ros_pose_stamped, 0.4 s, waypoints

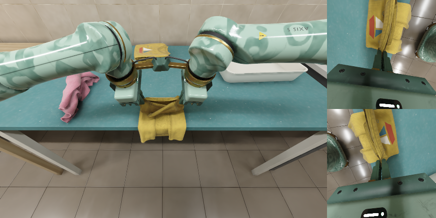R 527 -64 121, 30 14 -94, 95 0 31, 4. L 525 74 121, 31 -14 -94, -95 0 -32, 4. Base. Head 0 49. Camera 226 0 417, 66 0 -75, 0 -100 0
right_pose: {position: {x: 0.5267, y: -0.0636, z: 0.1207}, orientation: {x: 0.690, y: 0.704, z: 0.159, w: 0.061}}
right_gripper: {position: 0.0043}
left_pose: {position: {x: 0.5250, y: 0.0743, z: 0.1214}, orientation: {x: -0.688, y: 0.704, z: -0.162, w: 0.063}}
left_gripper: {position: 0.0038}
base: {forward: 0.0000, left: 0.0000, turn_left: 0.000}
head: {pan: -0.001, tilt: 0.851}

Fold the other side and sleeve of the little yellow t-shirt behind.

right_pose: {position: {x: 0.5649, y: -0.0625, z: 0.1579}, orientation: {x: 0.692, y: 0.705, z: 0.147, w: 0.049}}
right_gripper: {position: 0.0023}
left_pose: {position: {x: 0.5635, y: 0.0743, z: 0.1597}, orientation: {x: -0.691, y: 0.705, z: -0.152, w: 0.051}}
left_gripper: {position: 0.0008}
base: {forward: 0.0003, left: -0.0001, turn_left: 0.000}
head: {pan: -0.002, tilt: 0.851}
